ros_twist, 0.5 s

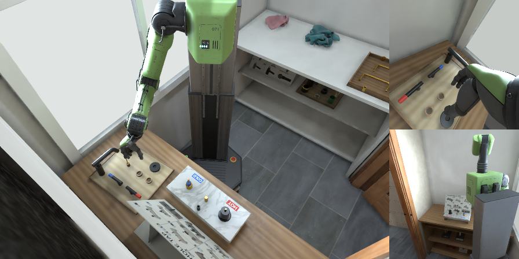R 390 -324 160, 20 25 -95, -26 -92 -29, 56, tips 15 11 124, 24 82 125, 6 82 125, -10 40 66. Camera 989 46 1160, -61 -9 -79, -10 99 -3

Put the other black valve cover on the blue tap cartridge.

twist: {linear: {x: -0.158, y: -0.130, z: -0.092}, angular: {x: -0.19, y: 0.56, z: 0.38}}
gripper: {position: 0.056}
thumb: {thumb_x: 0.000, thumb_y: 0.000, thumb_z: 0.000}
index: {index_x: 0.000, index_y: 0.000, index_z: 0.000}
middle: {middle_x: 0.000, middle_y: 0.000, middle_z: 0.000}
ring: {ring_x: 0.000, ring_y: 0.000, ring_z: 0.000}
